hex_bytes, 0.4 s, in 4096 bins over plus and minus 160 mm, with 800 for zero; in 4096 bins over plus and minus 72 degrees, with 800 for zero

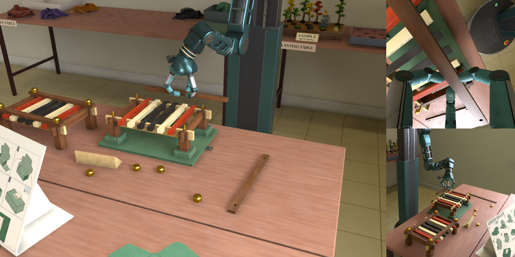R -36 571 1321, 0 100 -1, 99 0 11, 29, tips 0 -22 135, 22 13 135, -19 11 134. Base. Camera 1466, 0 47 88, 100 0 0

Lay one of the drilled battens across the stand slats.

91456F88F7FD8077D8E6B800800800800800800800800800800800800
